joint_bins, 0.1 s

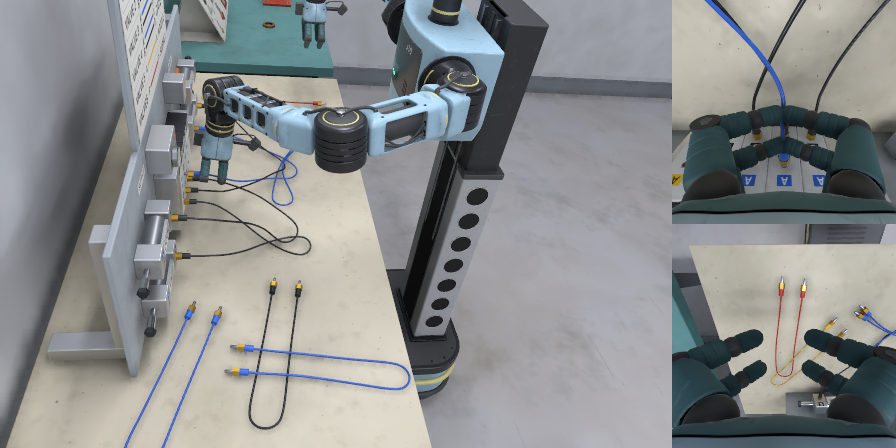R joints 115 107 -99 138 97 -105 -57, 287 -374 191, 0 0 -100, 1 100 0, 35, tips 19 -26 110, 19 26 110, -19 26 110, -19 -26 110. L joints 87 32 -95 85 81 -78 -36, 554 131 82, 15 0 -99, 1 100 0, 0, tips 19 5 109, 19 -7 110, -19 -6 109, -19 5 109. Torso joints 685. Base. Camera 483 1154 842, -17 -74 -65, -99 13 11

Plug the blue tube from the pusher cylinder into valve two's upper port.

128 128 128 128 128 128 128 81 128 128 128 128 128 128 128 128 128 128 128 128 128 128 128 129 128 128 128 0 128 126 126 128 130 126 128 130 126 128 126 126 128 128 128 128
